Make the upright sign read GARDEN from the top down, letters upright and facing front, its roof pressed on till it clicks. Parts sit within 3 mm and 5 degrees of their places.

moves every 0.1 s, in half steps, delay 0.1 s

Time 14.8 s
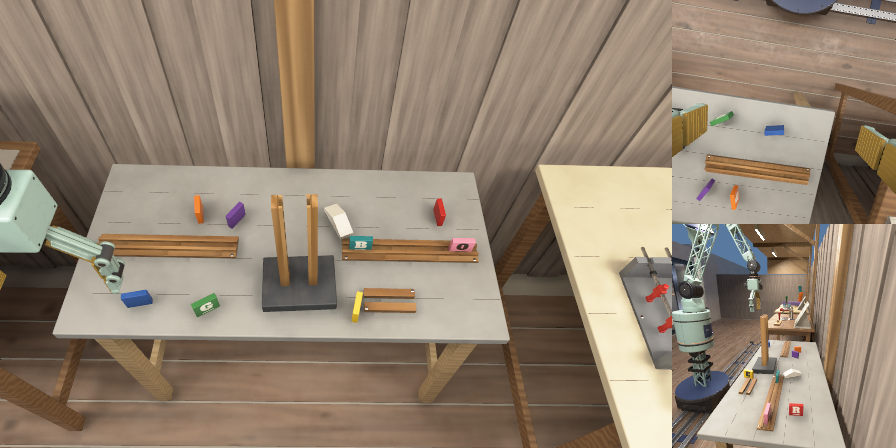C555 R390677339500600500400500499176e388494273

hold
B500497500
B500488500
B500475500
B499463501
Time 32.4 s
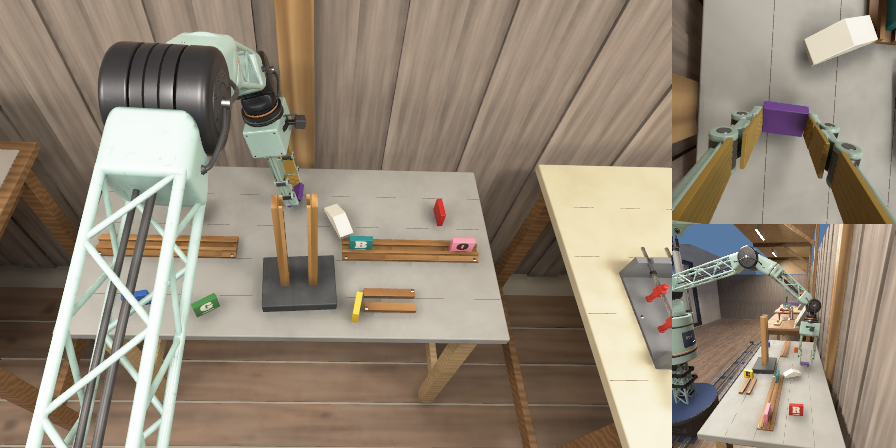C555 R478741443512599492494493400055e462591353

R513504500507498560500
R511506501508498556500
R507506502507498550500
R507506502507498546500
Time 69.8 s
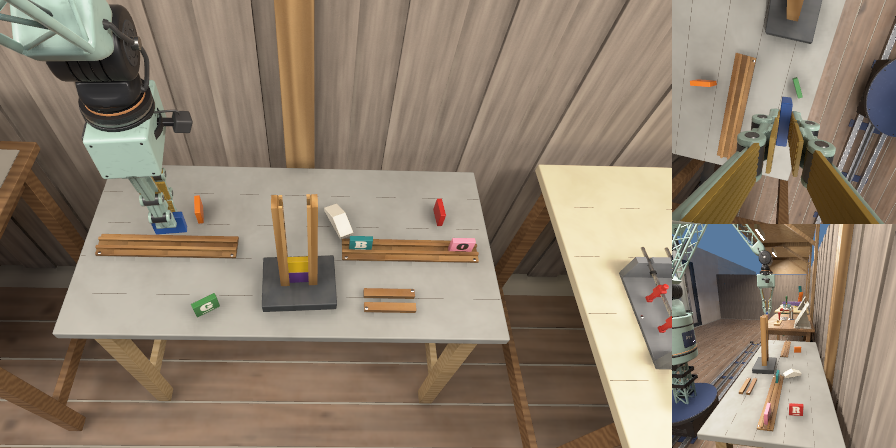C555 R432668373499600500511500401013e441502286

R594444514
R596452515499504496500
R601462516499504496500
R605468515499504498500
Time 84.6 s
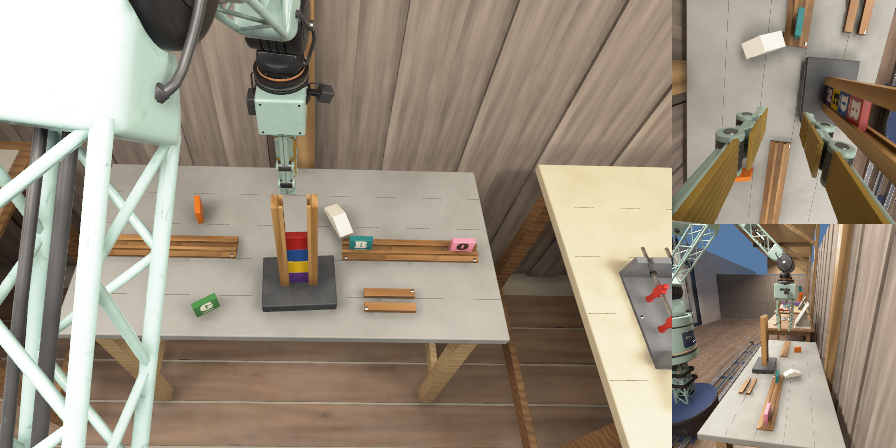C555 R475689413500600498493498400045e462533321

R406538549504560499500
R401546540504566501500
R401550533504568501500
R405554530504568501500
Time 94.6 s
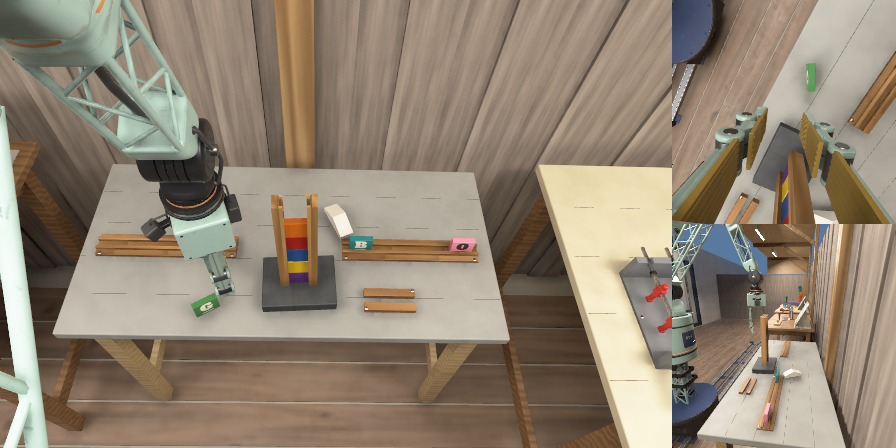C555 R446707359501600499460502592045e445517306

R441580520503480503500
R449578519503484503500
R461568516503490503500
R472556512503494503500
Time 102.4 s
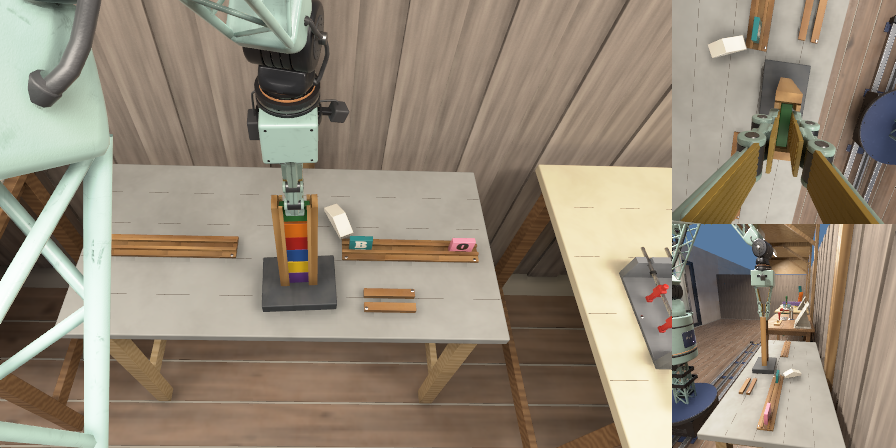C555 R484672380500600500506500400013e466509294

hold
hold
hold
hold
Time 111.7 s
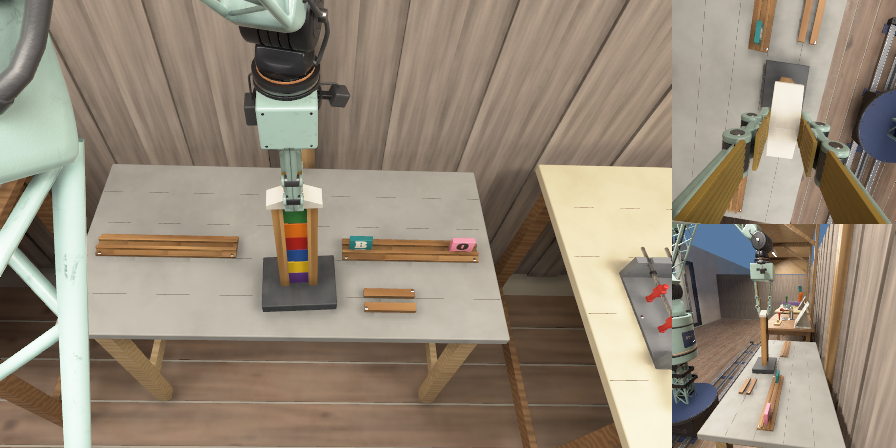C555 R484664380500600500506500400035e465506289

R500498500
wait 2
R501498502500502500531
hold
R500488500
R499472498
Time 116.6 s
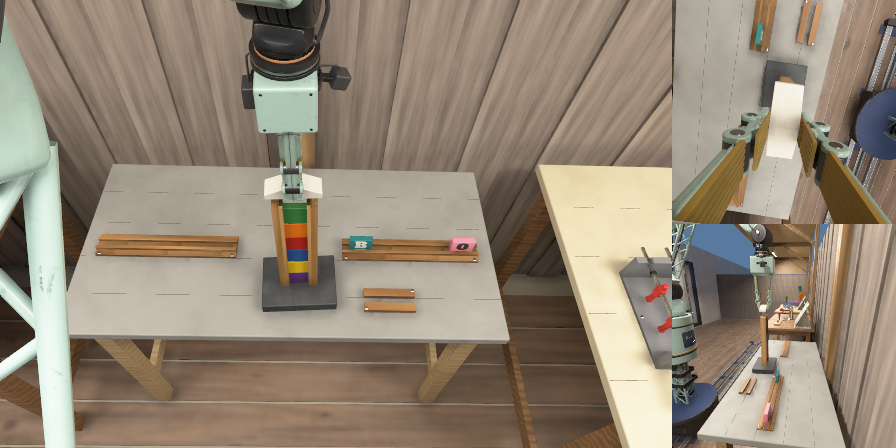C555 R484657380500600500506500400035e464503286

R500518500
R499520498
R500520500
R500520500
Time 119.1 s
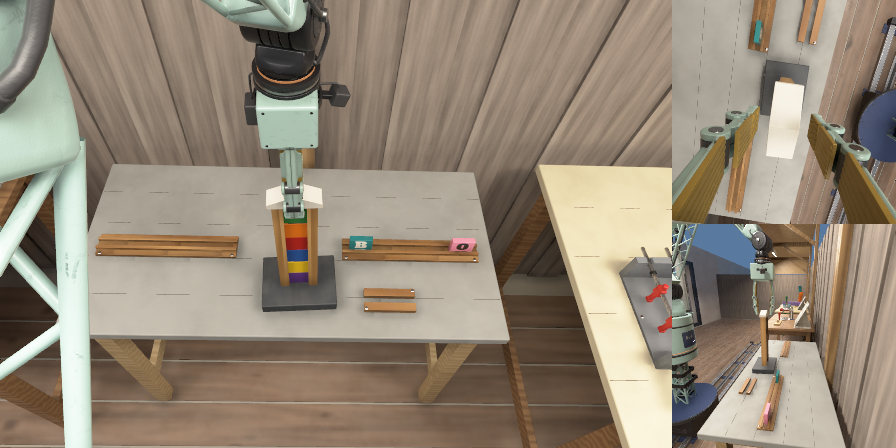C555 R484664380500600500506500400066e465506290

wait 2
R500488500
R500470500
R499442498
R498422494
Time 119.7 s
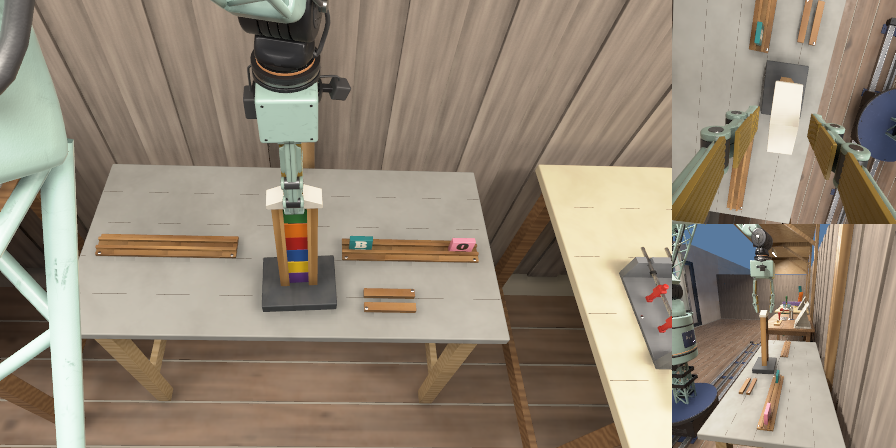C555 R484657380500600500506500400066e464503286

R495410485
R494414473
R492434459
R490458451
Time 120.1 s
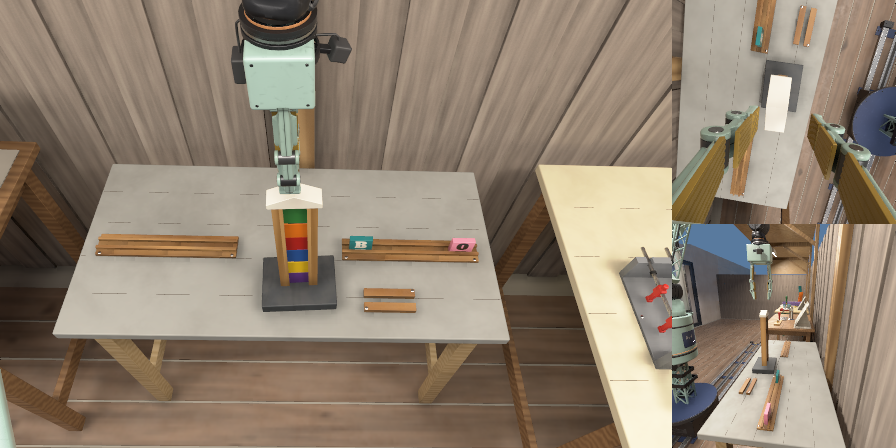C555 R483639374500600501506501400066e462495273

R492480459
R495490475
R499498488
hold
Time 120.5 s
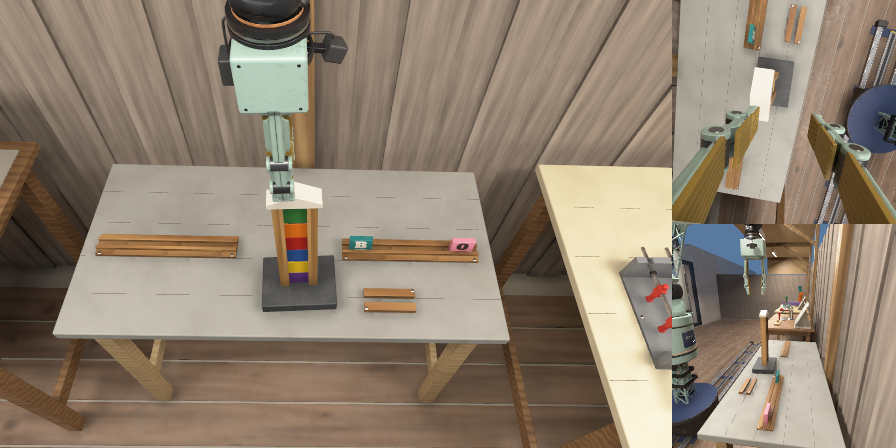C555 R481636368500600501506501400066e461492267

hold
hold
hold
hold
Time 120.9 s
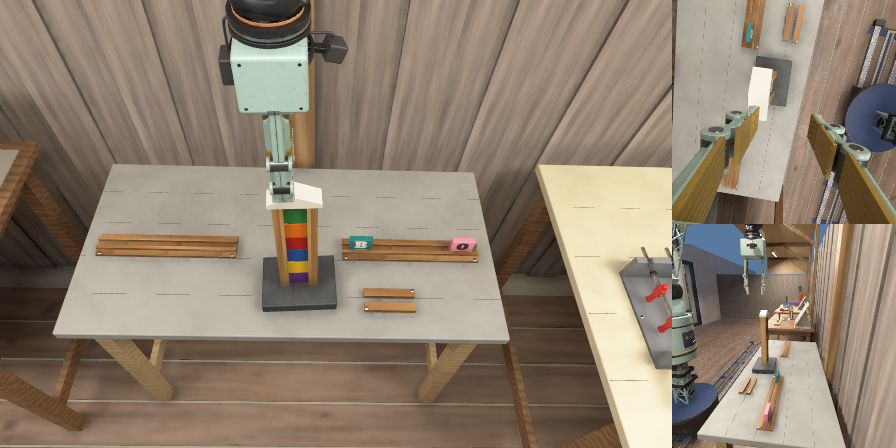C555 R481636368500600500506500400066e461492268

hold
hold
hold
hold
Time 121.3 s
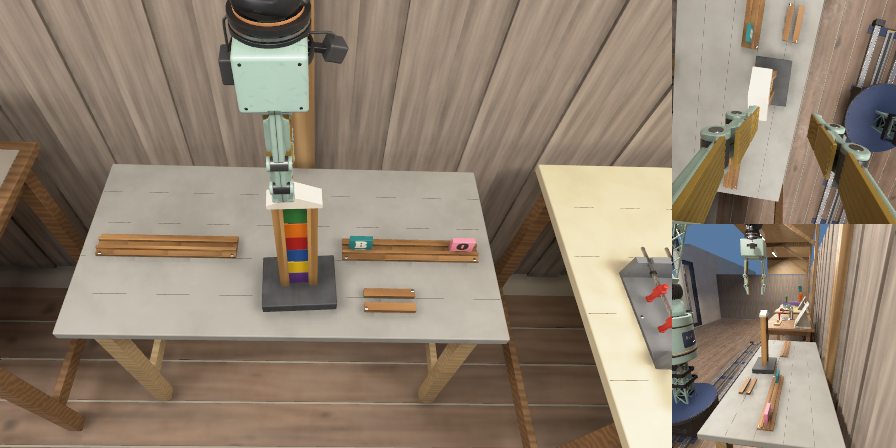C555 R481636368500600500506500400066e461492268

hold
hold
hold
hold
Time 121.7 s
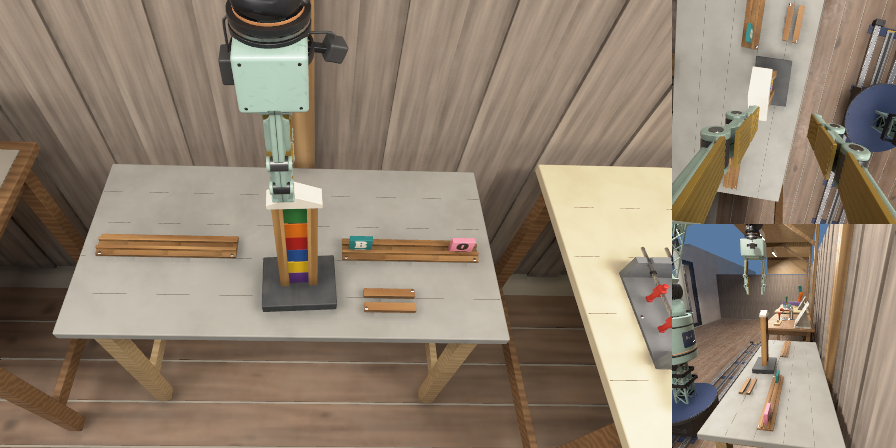C555 R481636368500600500506500400066e461492268

done
